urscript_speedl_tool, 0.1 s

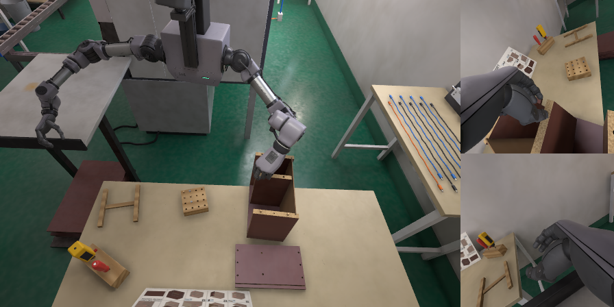R -807 868 726, 67 50 -56, -64 0 -77, 42, tips 15 18 125, 23 76 126, 5 76 125, -13 76 122, -34 76 109. L 152 787 508, 1 100 0, 78 -1 63, 23, tips 16 -24 126, 22 -63 126, 5 -63 126, -11 -40 66, -27 -38 59. Base. Camera 1855, 3 79 61, 100 -3 0

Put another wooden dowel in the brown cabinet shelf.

speedl(in_tool([0.000, 0.000, 0.000, 0.00, 0.00, 0.00]), a=5) # right
rq_move(142) # right
set_thumb([0.000, 0.000, 0.000]) # right
set_index([0.000, 0.000, 0.000]) # right
set_middle([0.000, 0.000, 0.000]) # right
set_ring([0.000, 0.000, 0.000]) # right
set_little([0.000, 0.000, 0.000]) # right
speedl(in_tool([0.054, -0.055, -0.069, 0.10, -0.05, 0.18]), a=5) # left
rq_move(193) # left
set_thumb([-0.010, -0.052, -0.003]) # left
set_index([0.000, 0.000, 0.000]) # left
set_middle([0.000, 0.000, 0.000]) # left
set_ring([0.000, 0.000, 0.000]) # left
set_little([0.000, 0.000, 0.000]) # left
set_base([0.000, 0.000, 0.00])
